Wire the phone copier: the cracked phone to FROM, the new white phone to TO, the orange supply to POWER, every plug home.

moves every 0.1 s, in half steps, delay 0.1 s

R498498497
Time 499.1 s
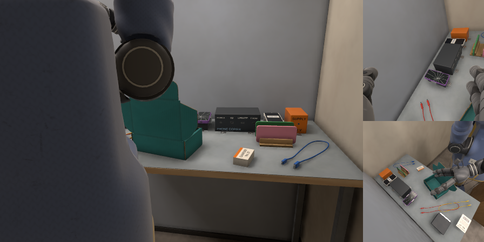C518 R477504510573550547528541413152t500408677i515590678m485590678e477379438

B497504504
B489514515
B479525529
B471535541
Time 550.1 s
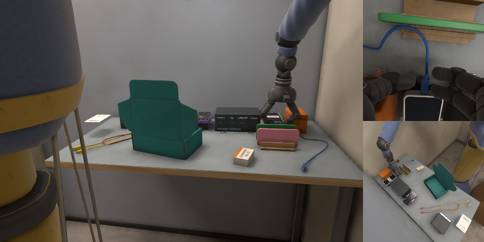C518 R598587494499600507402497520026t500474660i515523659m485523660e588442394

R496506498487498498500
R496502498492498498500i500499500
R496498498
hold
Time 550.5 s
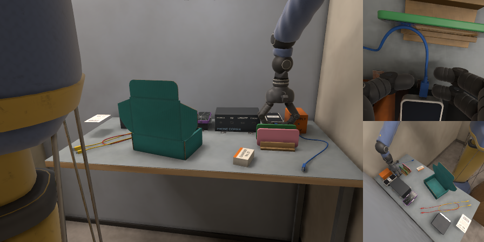C518 R598588494500600500402500518028t500474658i515524660m485524660e587441402

hold
Rt500504500i500496500m500496500
Rt500505500
Ri500496500m500496500
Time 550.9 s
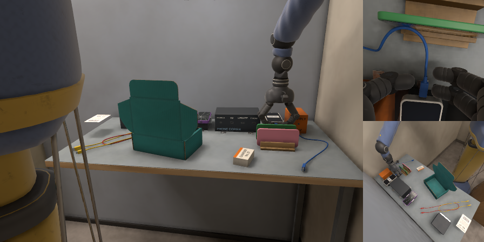C518 R598588494500600500402500518024t500476658i515522660m485523660e587441402

Rt500503500i500496500m500496500
Rt500503500i500496500m500496500
Rt500503500i500496500m500496500
Rt500503500i500496500m500496500
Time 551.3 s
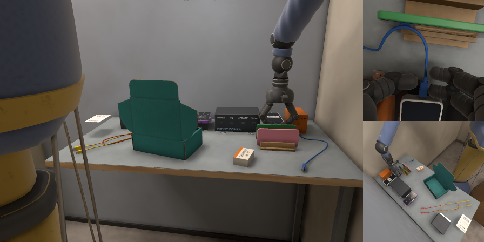C518 R598588494500600500402500518015t500480658i515517660m485518660e587441402

Rt500503500i500496500m500495500
Rt500504500i500496500m500501500
Rt500504500i500496500
Rt500499500i500496501
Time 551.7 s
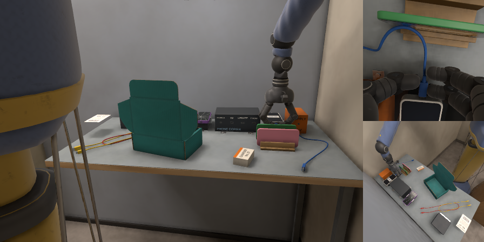C518 R597588494500600500402500518008t500484659i515513660m485517660e587441402

Ri500495501
Ri500495500
Ri500494499
Ri500494499
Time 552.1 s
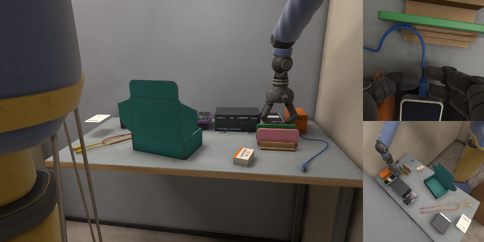C518 R598588494500600500402500518009t500482659i515509661m485518660e587441402

Rt500506497i500495497m500496498
Rt500511495i500493495m500493497
Rt500511494m500493497
Rt500511494i500492495m500493497
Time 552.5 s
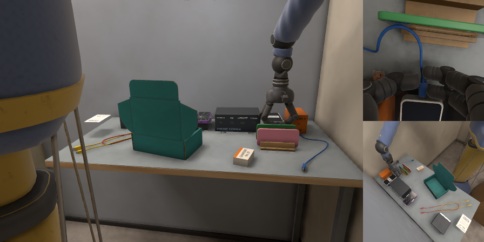C518 R598588494500600500402500518005t500484658i515507660m485515659e587441402

Rt500512493i500491494m500492496
Rt500513493i500489494m500491496
Rm500490496
Rt500514492i500489493
Ri500488493m500489495
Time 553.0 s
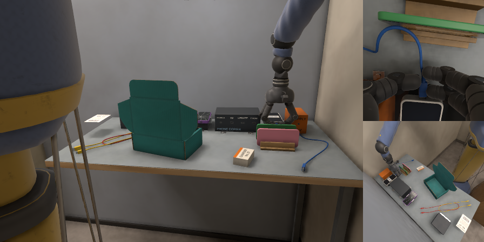C518 R598588494500600500402500518003t500485658i515507660m485515659e587441402

R497496499500504500500t500515491
R497496502500508500500t500516490i500487492m500488494
R498496504t500517489i500485491m500487493
R499496505t500518489m500486493
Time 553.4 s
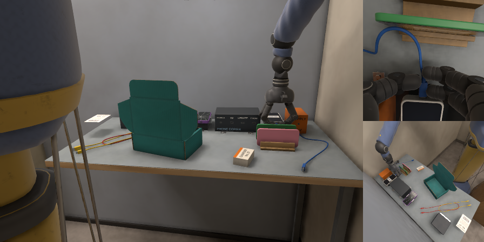C518 R597588494500600500402500522003t500485658i515506660m485515659e587441402

R501498509
R500498512
R501496513
R500496516
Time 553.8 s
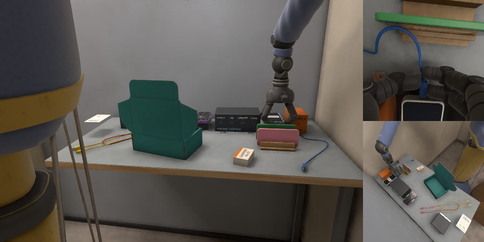C518 R598588494500600500402500521003t500485658i515506660m485515659e587441403

R502496518
R501496521
hold
R499498514
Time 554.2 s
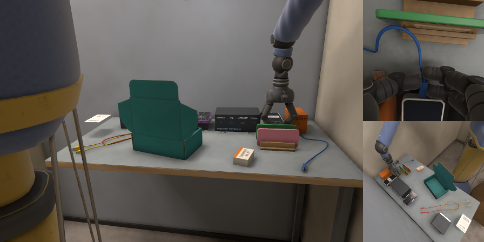C518 R598588495500600500402500521003t500485658i515506660m485515659e587441404

R498498508
R497496502
R496496500
hold
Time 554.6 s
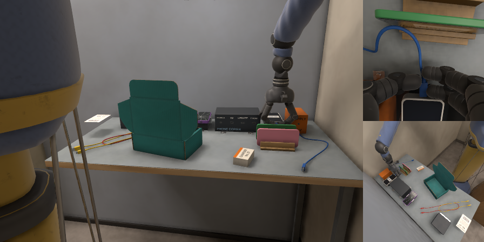C518 R598588494500600501402500521003t500485658i515506660m485515659e587441403

hold
R497496499
R496498498
R498498497
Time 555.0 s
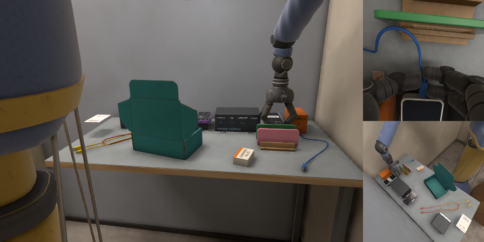C518 R597588494500600500402500522002t500485658i515506660m485515659e587441403

hold
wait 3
R497498495
hold
hold
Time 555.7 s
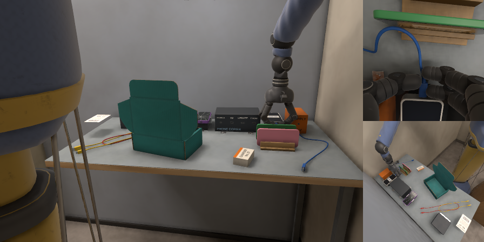C518 R597588494500600500402500522002t500486658i515506660m485514659e587441403

Rt500516490i500488492m500488494
Rt500505496i500500497m500497498
R500498496t500493500i500513500m500506501
Rt500488502i500517500m500510501
Rt500487502i500517501m500510501
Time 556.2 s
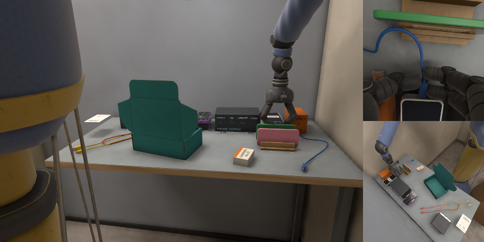C518 R597588494500600500402500522006t500484658i515510659m485516659e587441403

Rt500493501i500510501
Rt500498499i500503500m500502500
Rt500501499
hold
hold
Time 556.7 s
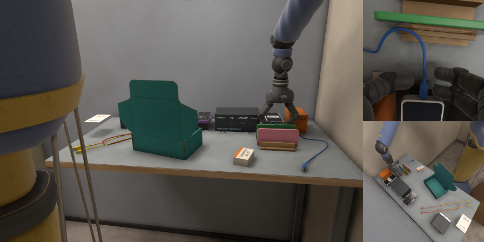C518 R598589494500600500402500521028t500474658i515525660m485525660e587441403

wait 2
R498490497
R497478495
R497464495e502508487
R497454495e502506485
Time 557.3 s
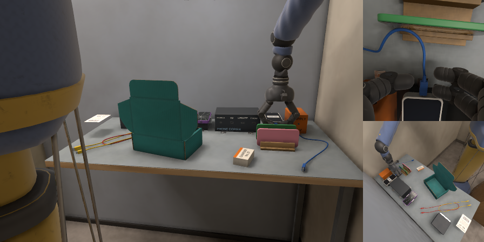C518 R598585494500600500402500522028t500474658i515525660m485525660e587442400

R496438493500496500500e503500477
R498422485500488500500
R496426470500470500500
R495450449500446500500
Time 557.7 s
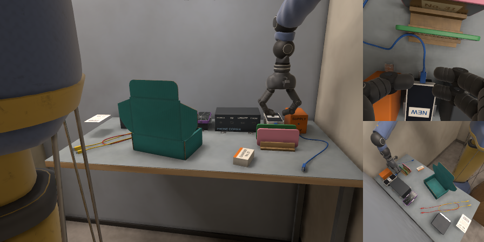C518 R597570491500600501401500511028t500474658i515525660m485525660e589440390

R495474438498432501500e501484452
R496490432498426501500e502484457
R495498435500426500500e501482455
R494498433500426500500e498482454
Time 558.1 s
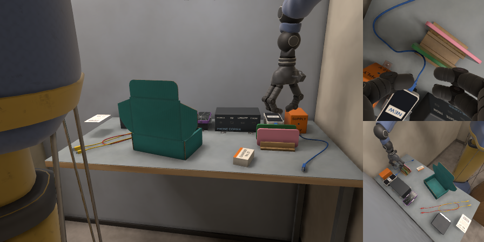C518 R597568477500600501409500458028t500474658i515525660m485525660e589436377

R493498434500428500500e497482457
R494496436500428500500e497474457
R495496435500426500500e496470463
R494496436498426501500e495474465
